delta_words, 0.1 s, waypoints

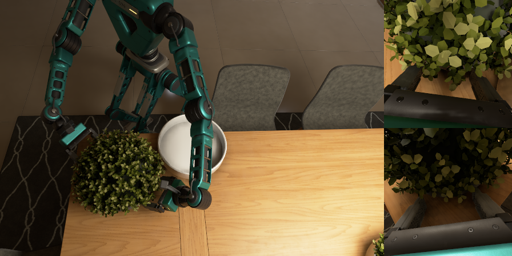R -281 927 439, 69 56 -47, -54 -5 -84, 94. L -51 927 304, -71 64 28, 42 6 91, 94. Camera 1711, 8 84 53, 100 -9 0

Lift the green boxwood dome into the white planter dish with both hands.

R right 8 near 5 cw 1 L left 9 away 4 tipaway 0
